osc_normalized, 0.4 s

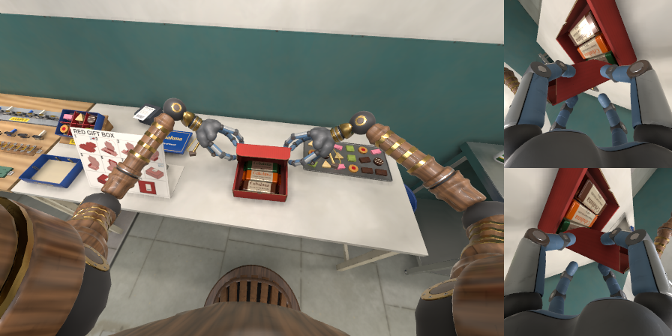R 641 -126 1038, -4 75 -66, 20 65 73, 70, tips 0 -45 179, 45 0 179, 0 45 179, -45 0 179. L 646 134 1038, -7 -75 -66, -17 66 -73, 71, tips 0 45 179, 45 -1 179, -1 -45 179, -45 0 179. Base. Head 5 55. Camera 109 6 1683, 57 5 -82, 9 -100 0

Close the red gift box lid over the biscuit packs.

[-0.208, 0.003, -0.185, -0.013, -0.533, 0.001, 0.28, 0.000, 0.000, 0.000, 0.000, 0.000, 0.000, 0.000, 0.000, 0.000, 0.000, 0.000, 0.000, -0.208, 0.003, -0.183, -0.014, -0.525, 0.009, 0.29, 0.000, 0.000, 0.000, 0.000, 0.000, 0.000, 0.000, 0.000, 0.000, 0.000, 0.000, 0.000, 0.000, 0.000, 0.000, 0.000, 0.000]
